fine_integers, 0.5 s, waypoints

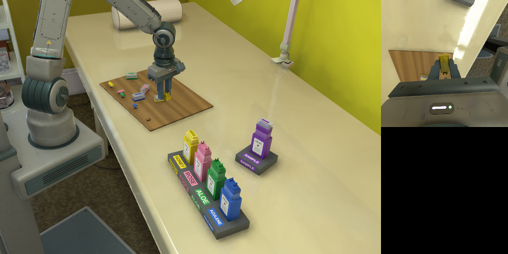R 418 -154 168, 1 1 -100, -100 1 -1, 23. Base. Camera -377 -1025 886, 59 55 -59, 70 -71 4
41782,-15414,16775,-22072,22219,-34,2282,0,0,0

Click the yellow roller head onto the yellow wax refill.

35748,-34750,20002,-18186,25612,-112,1676,-3,0,-1
